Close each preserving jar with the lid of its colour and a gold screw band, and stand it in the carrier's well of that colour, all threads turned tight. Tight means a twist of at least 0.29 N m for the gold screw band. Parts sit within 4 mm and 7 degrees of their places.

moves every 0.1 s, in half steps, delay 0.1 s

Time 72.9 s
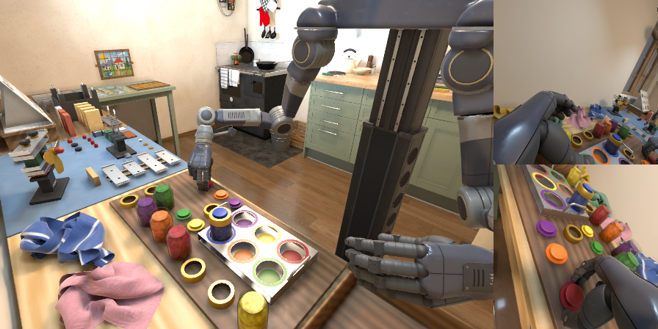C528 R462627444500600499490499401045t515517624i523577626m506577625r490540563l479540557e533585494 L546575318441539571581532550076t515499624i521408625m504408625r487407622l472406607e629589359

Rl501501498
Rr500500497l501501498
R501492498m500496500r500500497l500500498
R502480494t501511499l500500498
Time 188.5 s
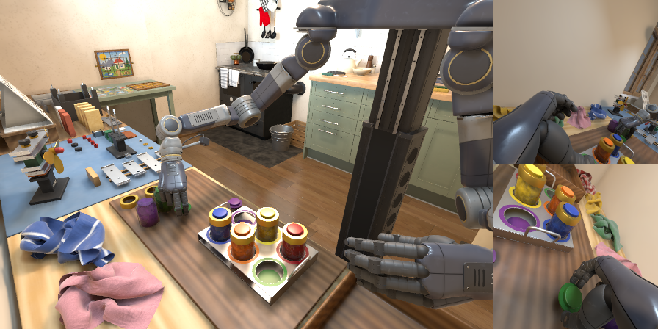C528 R450617401500600498524498403044t515514624i524573625m506573625r490540562l479539556e497570479 L546574318441539571581532550076t515499624i521408625m504407625r488408621l473406607e629589360

R479420513501498498500r500500497l500500498
R461426525501496498500
R445444535500494500500
R436462540500492500500r500501498l500501498
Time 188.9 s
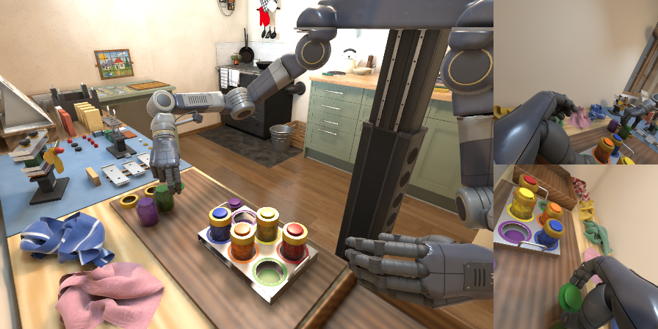C528 R446602404500600498525498403044t515514624i524573625m506573625r491540559l479539553e491563480 L546574318441539571580532550076t515499624i521408625m504407625r488408621l473406607e629589359

R448480532498494499500
R468492520500496500500
R488498511r499501499l500501499
R499498504
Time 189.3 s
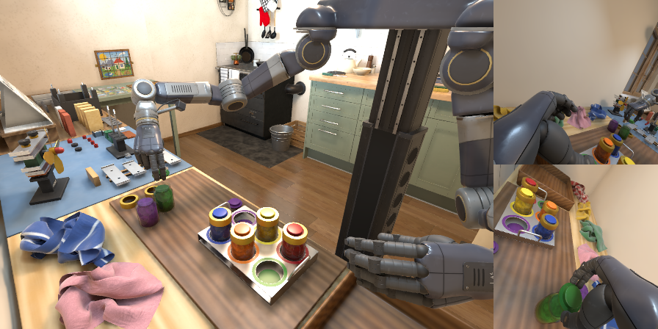C528 R434597411501600498530498405044t515514624i524573625m506573625r491541557l479540552e486555477 L546574318441539570581532550076t515499624i521408625m504407625r488408621l473406607e629589360

hold
Rr500502499l500501500
R502502501
R501516498
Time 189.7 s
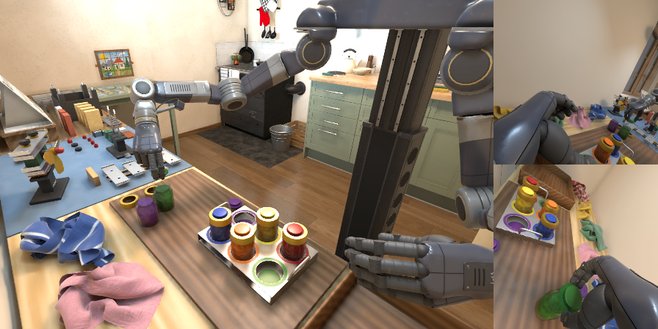C528 R434597412501600498530498405044t515514624i524573625m506573625r490542556l478542551e486555477 L546574318441539570581532550076t515499624i521408625m504407625r488408621l473406607e629589360

R501532498
R503536500
R503530500e504506498
R503522500499500502500e501502498
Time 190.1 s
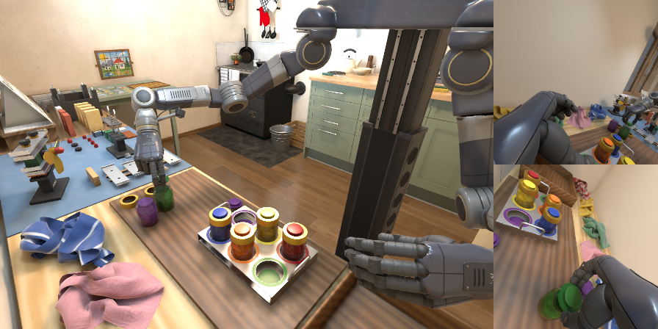C528 R434604411501600498530498405044t515514624i524573625m506573625r490543556l478542551e487557476 L546574318441539571581532550076t515499624i521408625m504407625r488408621l473406607e629590360

R502516501
R502512501
R502508501
hold
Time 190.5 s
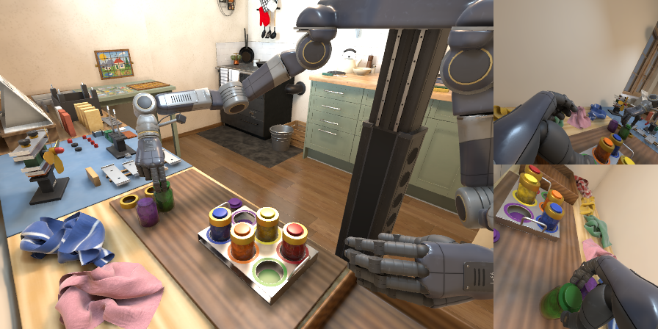C528 R434607411500600498530498405044t515514624i524573625m506573625r490543556l478542551e487558476 L546574318441539570581532550076t515499624i521408625m504407625r488408621l473406607e629589360

hold
Rt501508499i500496499m500496499
R502498501t500503500i500499500m500499500
R502496501t500499500i500501500m500501500
R503494500t500498500i500502500m500502500
R503490500t500497500i500503500m500504500
R500482503503502500500t500500499i500501500m500501500
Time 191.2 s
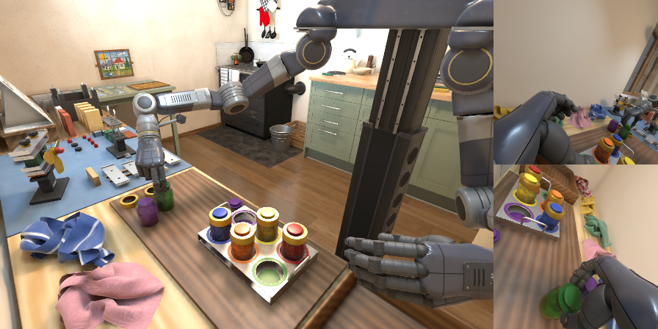C528 R434607411500600498530498405048t515512624i524574625m506574625r490543556l478542551e487558476 L546574318441539571581532550076t515499624i521408625m504407625r488408621l473406607e629589360

R493470512503508500500t500496500i500507500m500507500r500499501l500499501
R483464527500516500500t500491500i500513500m500512500r500497503l500500503
R463474552497534500500t500494501m500512500r500498506l501498505
R447494571500548500500t500497500r500499504l500499503
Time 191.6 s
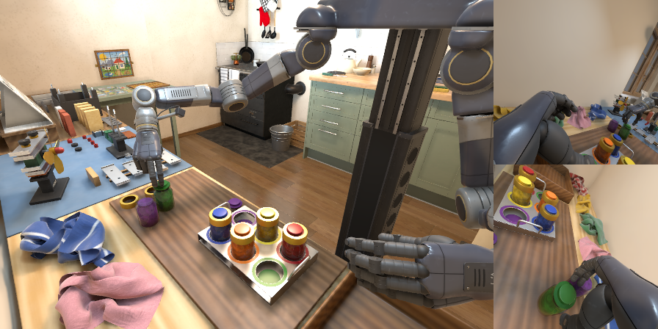C528 R431601414500600499523499403058t515508624i524581626m506581626r490542557l478541552e487557478 L546574318441539571581532550076t515499624i521408625m504407625r488408621l473406607e629589360

R446528575500550500500r500500503l501498505e515508533
R452556564500544500500r500500502
R470570543500528500500l501499503
R486570520500512503500r500500502l500500502
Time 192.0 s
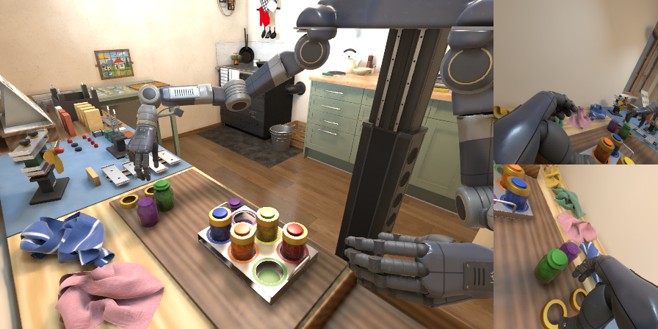C528 R419609430501600498485498401068t515505624i524588626m506588625r490540562l479539558e491560485 L546574318441539570580532550076t515499624i521408625m504407625r488408621l473406607e629589360

R498554506500504503500r500500502
R502530501r500500502
R503512500r500500502
R503502500500500500500
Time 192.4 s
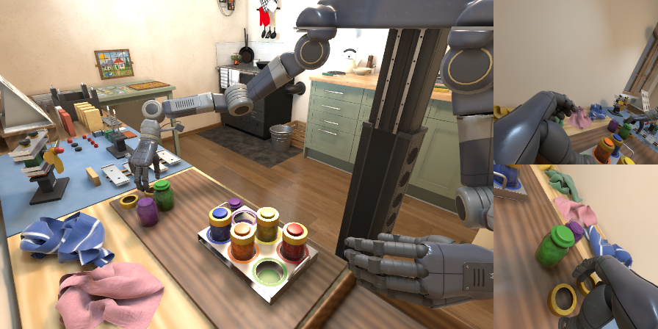C528 R418619432500600498482498402068t515505624i524588626m506588625r490540564l478539559e492562483 L546574318441539570581532550076t515499624i521408625m504407625r488408621l473406607e629589360

hold
R503498500
R503500500
R503510500
R503520500
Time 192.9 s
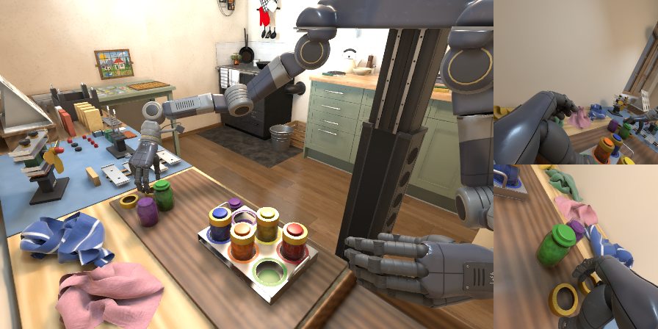C528 R418620431500600498482498402068t515505624i524588626m506588625r490540566l478539560e492562482 L546574318441539570581532550076t515499624i521408625m504407625r488408621l473406607e629589360

R503524500
R503524500
R503518500
R502510501t500505500i500496500m500496500
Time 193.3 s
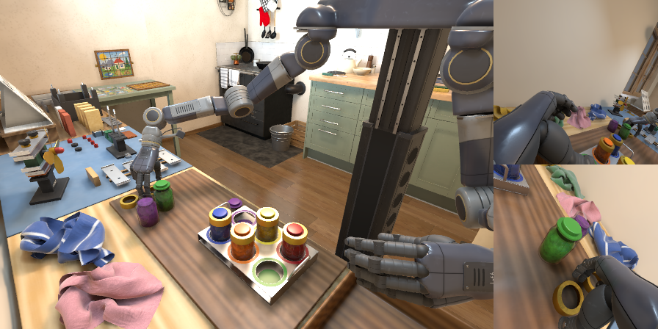C528 R418625431500600498482498402068t515505624i524588626m506588625r490540566l478539560e492563481 L546574318441539570581532550076t515499624i521408625m504407625r488408621l473406607e629589360

R502504501t500513500i500489500m500488500
R503502500i500489500m500488500
R503500500t500511500i500488500m500488500
Rt500504500i500498500m500497499
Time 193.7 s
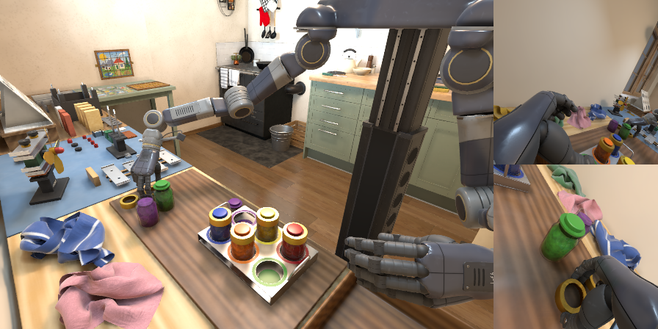C528 R418626431500600498482498402053t515513624i524580626m506581626r490540566l478539560e492563480 L546574318441539570581532550076t515499624i521408625m504407625r488408621l473406607e629589360

Rt501519498i499493499m500492498r500500498l501500498
R502500501t503532493i498488498m499487496r500500497
Rt503536491i498485497m499484495l501500497
Rt503536490i498482496m499482494r500500497
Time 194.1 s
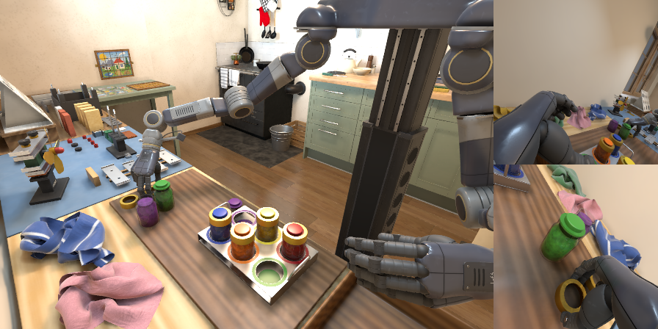C528 R418626431500600498482498402050t515514624i524579626m506579626r490540563l479539558e492563480 L546574318441539570581532550076t515499624i521408625m504407625r488408621l473406607e629589360

Rm500481494r500500497l501500497
R502498501
R502488501r500500497l500500498
R503476500i498482497m500482495l500500498
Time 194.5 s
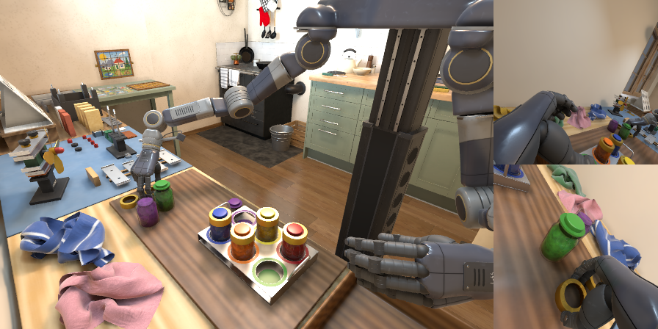C528 R418626431500600498482498402050t515514624i524579625m506579625r490540560l479539555e492563480 L546574318441539570581532550076t515499624i521408625m504407625r488408621l473406607e629589360

R503454500
R503436500r500501498l500501498e495484522
R507422495500496500500e489478522
R517414483501488498500
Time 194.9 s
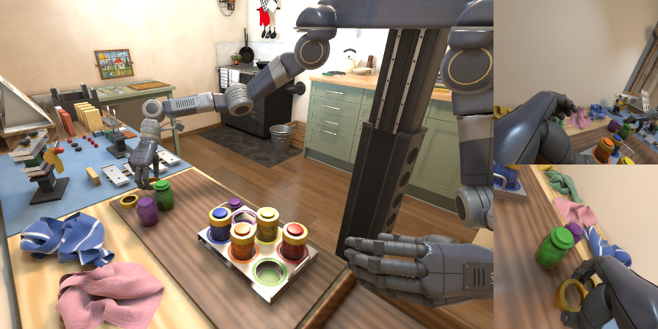C528 R418613431499600498483498401050t515514624i524579625m505579625r491541558l479540552e491561485 L546574318441539571581532550076t515499624i521408625m504407625r488408621l473406607e629589360

R533416460504474498500r499501499l500501499
R548426438508460499500
R558450426514452501500
R559474424519452502500t502535491r500501499l500501499e470470455
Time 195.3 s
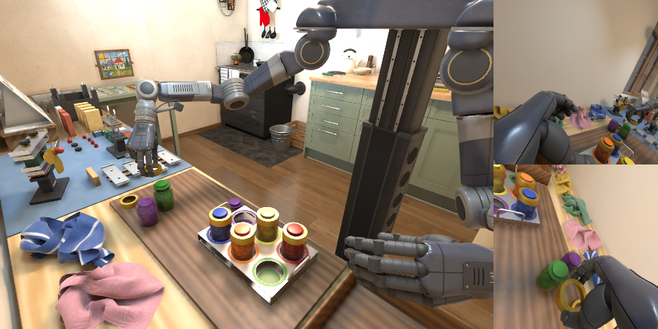C528 R426598421499600503506503400050t515514624i524579625m505579625r490541557l478541552e488556483 L546574318441539570581532550076t515499624i521408625m504407625r488408621l473406607e629589360

R545492441519464502500
R528502466513478503500
R514504486504490501500
hold
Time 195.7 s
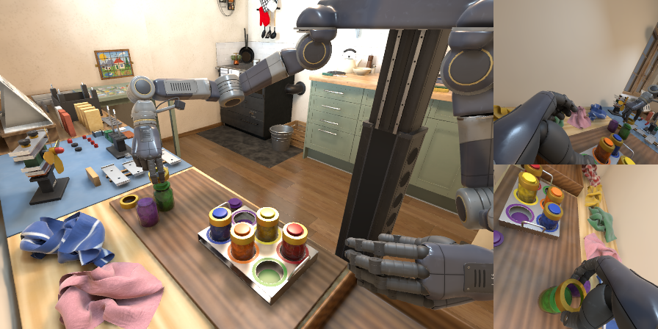C528 R434597410495599515529515406050t515514624i524579625m505579625r490542556l478542551e483552476 L546574318441539571581532550076t515499624i521408625m504407625r488408621l473406607e629589360

hold
R502498501500500500500
R502500501
R503508503
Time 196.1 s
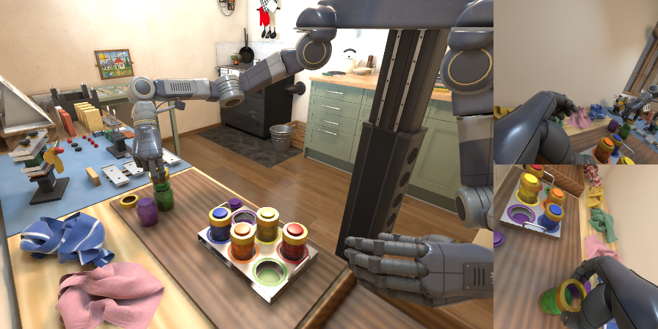C528 R434597410495599515530515406050t515514624i524579625m505579625r490542556l478542551e483552475 L546574318441539570581532550076t515499624i521408625m504407625r488408621l473406607e629589360

R502520504
R502524504
R502524501
R502520501
